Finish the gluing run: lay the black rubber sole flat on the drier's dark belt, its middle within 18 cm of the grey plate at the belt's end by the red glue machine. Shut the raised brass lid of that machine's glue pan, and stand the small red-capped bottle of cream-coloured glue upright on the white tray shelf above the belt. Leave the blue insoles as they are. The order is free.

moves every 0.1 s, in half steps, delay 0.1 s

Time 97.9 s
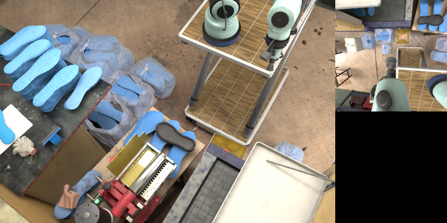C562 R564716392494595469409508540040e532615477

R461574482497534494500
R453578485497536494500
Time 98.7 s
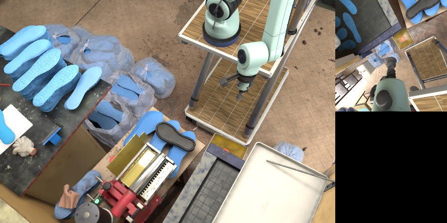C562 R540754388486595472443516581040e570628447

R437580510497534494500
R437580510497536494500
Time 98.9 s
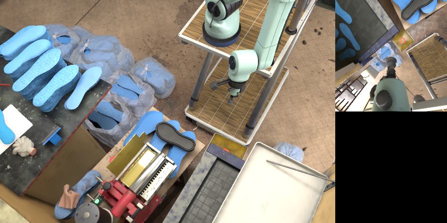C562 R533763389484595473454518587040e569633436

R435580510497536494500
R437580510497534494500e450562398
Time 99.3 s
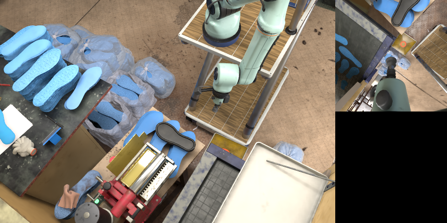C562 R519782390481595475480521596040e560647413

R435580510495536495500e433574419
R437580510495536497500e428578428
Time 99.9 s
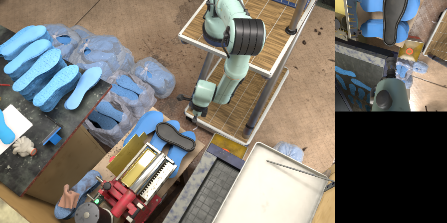C562 R497810393477595480522526594040e535674391

R437580510495536497500
R437580510495536497500
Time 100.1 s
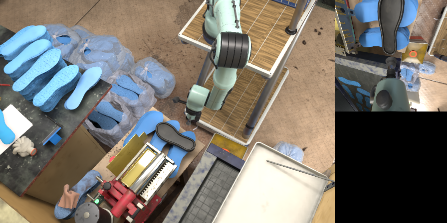C562 R490819394475595481535527590040e526683388

R441576509495534497500
R445570508495530497500
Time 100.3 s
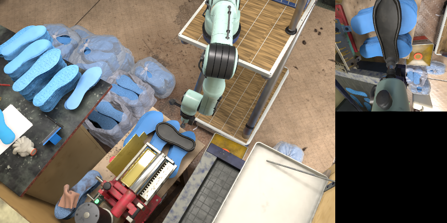C562 R483828395474595483547527584040e518692386

R455554507496524499500
R470534505498516498500
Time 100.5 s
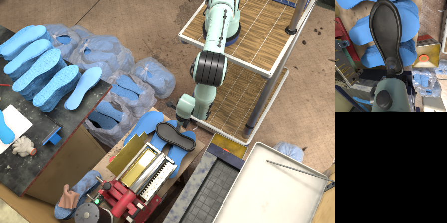C562 R478835395474595484555528578040e512698386

R484518502500508498500
R496504503500504500500
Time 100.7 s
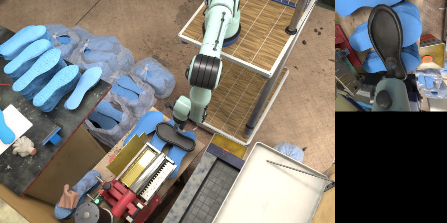C562 R476837395474595485558528576040e510700386

R500498502
hold
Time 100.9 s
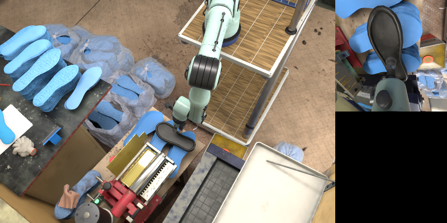C562 R476837395473595485559528576040e510701386

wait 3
R502496502
hold
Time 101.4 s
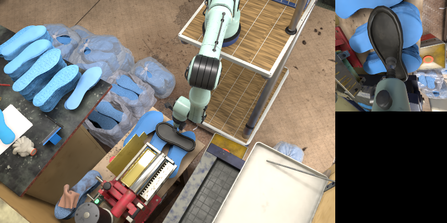C562 R476837395473595485559528576040e510700386

hold
R500500502500500500460
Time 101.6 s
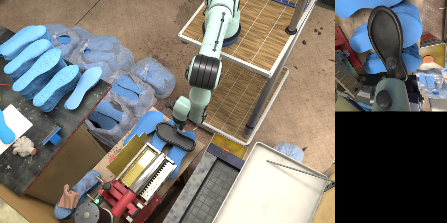C562 R476837395473595485559528576040e510700386

R498508500
R495520497
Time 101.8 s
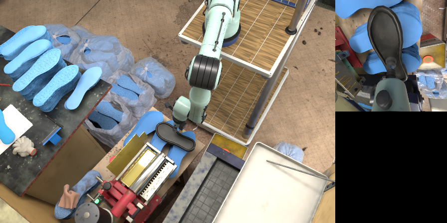C562 R475838395473595485559528576040e510701386

R489536494
R485544492
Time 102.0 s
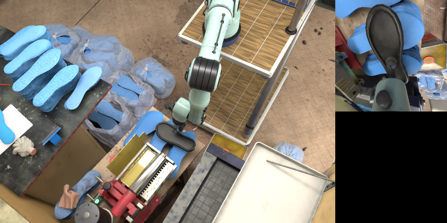C562 R474842395473595485559528576000e510705385

R487536492
R489522494
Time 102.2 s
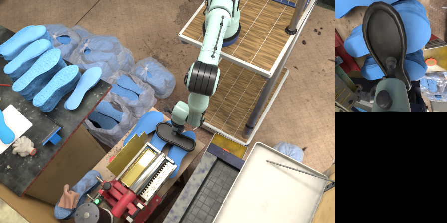C562 R473846394473595485559528576000e509710385

R491514495
R493510497
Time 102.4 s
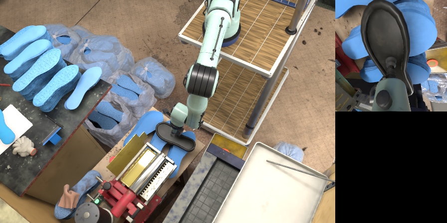C562 R471848393473595485559528576000e508712385

R496506499
hold
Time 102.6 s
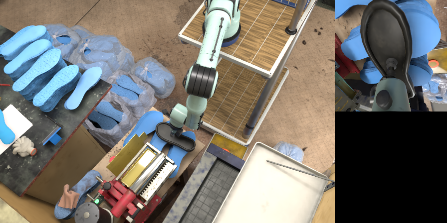C562 R471849393473595485559528576000e508713385

R502500502
hold
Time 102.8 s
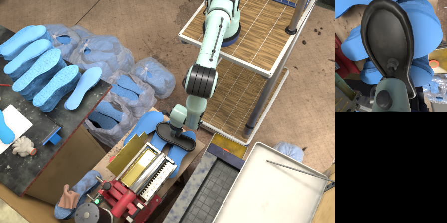C562 R471849393474595486559528576000e507712385

hold
hold
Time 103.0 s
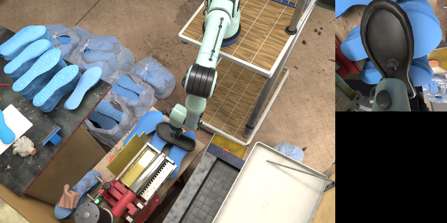C562 R471849393474596486559527576000e507712385

hold
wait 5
R502488502498498502500
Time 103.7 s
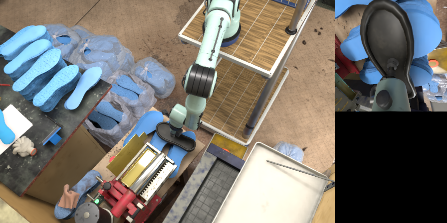C562 R471849393474596486559527576000e507712385

R502472502498496502500e496472503
R506446499498488502500
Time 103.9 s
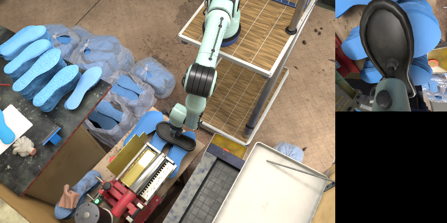C562 R471846393474595485558528577000e507710386

R511424494500480500500
R526416488500472500500
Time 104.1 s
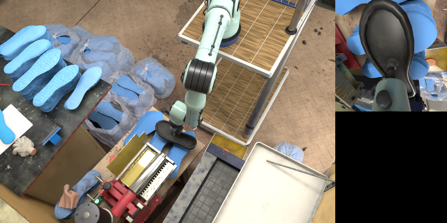C562 R472838392475595483552528581000e507701387

R545422479500466500500
R564440470498466500500
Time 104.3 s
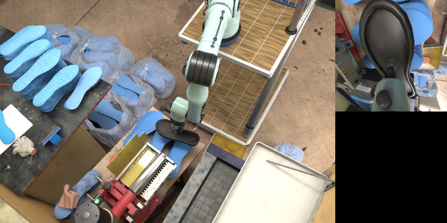C562 R477830390478595480541528587000e511693387

R577460464498466500500
R586480455500466502500
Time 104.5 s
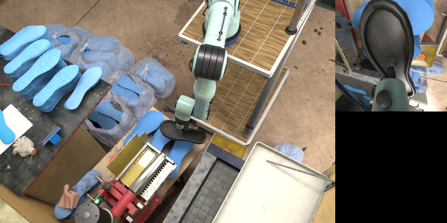C562 R486825386481595477529528592000e518688387

R589490446500466500500
R584494439498466500500e564494496
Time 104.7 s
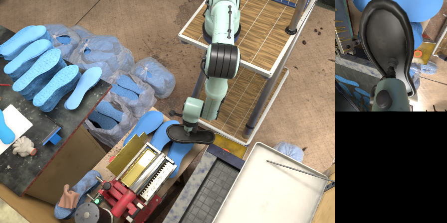C562 R495825380484595475517528595000e528687386

R574496430498466500500
R566496425500466500500
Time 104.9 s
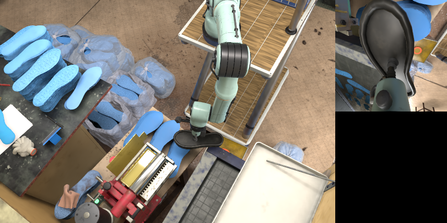C562 R504824372487595473504528596000e534687386

R555496421500466500500
R544496416502466500500
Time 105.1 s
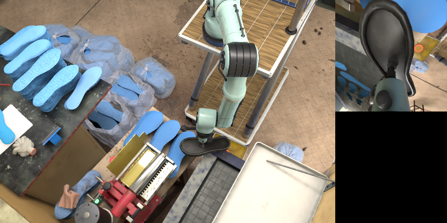C562 R510824363491595472491528596000e539687386

R537498411502466500500
R530498404502466500500
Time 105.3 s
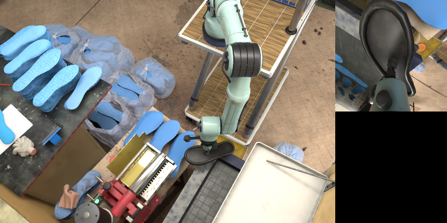C562 R514824353495596472478526594000e540688386

R523498401502466500500
R517498400500468500500
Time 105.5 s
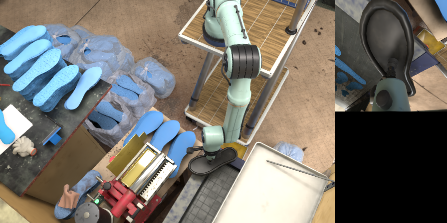C562 R517825342498596473466525591000e537690385

R513500399500470500500
R511508401502468498500
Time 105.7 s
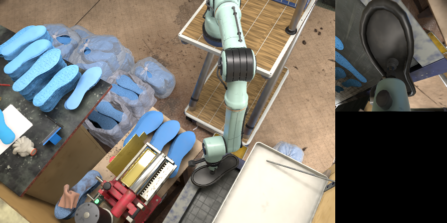C562 R519825330501597474455524586000e533693384

R511516409502466498500
R507528426502466500500
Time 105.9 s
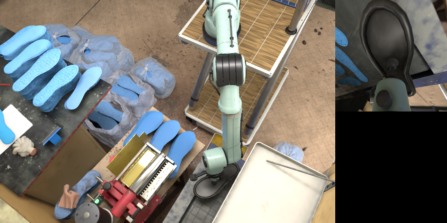C562 R520827320505597476444523580000e526700383

R506538446502468502500e463578496
R502538471502476502500e477566497
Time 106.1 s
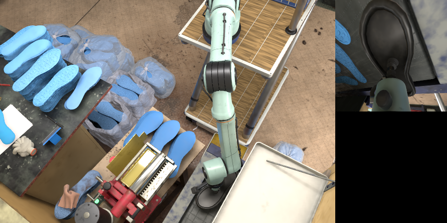C562 R521832313507597478434521573000e521709383

R500532490502484500500e484548500
R502522498502490500500
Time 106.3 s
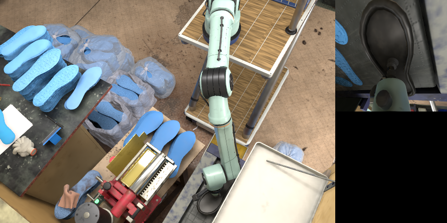C562 R520836312509598480430520568000e519714383

R502514502502496500530
R502506502
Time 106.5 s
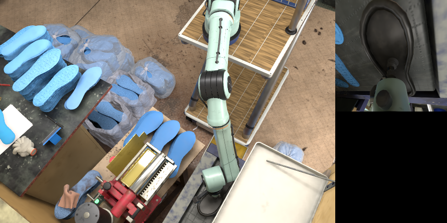C562 R521837312509598481429519567000e519717383

hold
R500498502498500500500
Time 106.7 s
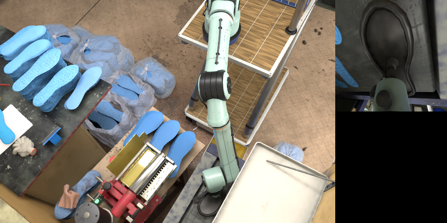C562 R521838312509598481429519567040e519717383

hold
R500498502
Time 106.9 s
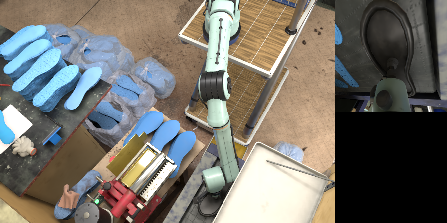C562 R521838312509598481428520567040e519717383

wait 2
R499486504
R497470509501502496500
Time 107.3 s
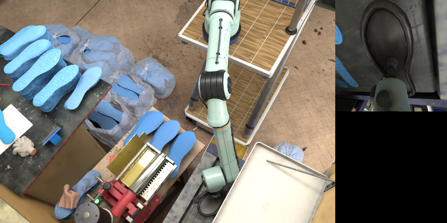C562 R521838312509598481428520567040e519715383

R486446516502508488500
R471426525503514479500
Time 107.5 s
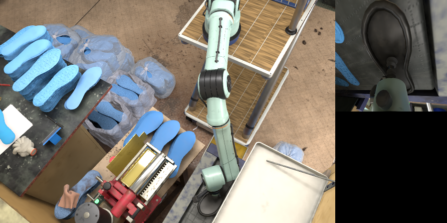C562 R520834313511598481430521568040e515710384

R453420535504516475500
R438424544506518473500
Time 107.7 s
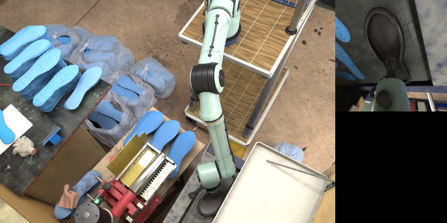C562 R516825316518597481436526573040e504702387

R426432548506518475500
R418442549504516475500
